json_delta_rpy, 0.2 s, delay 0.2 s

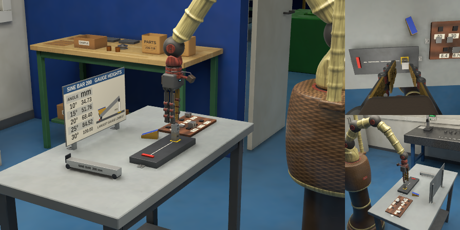R 617 202 128, 1 0 -100, 13 -99 0, 38. Camera -654 1822 777, 59 -75 -30, -79 -62 0

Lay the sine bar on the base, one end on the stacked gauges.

{"arm": {"position": {"x": 6.5, "y": 45.4, "z": -5.8}, "rotation": {"roll": 0.1, "pitch": -1.4, "yaw": 0.4}, "grip": 0.38}}
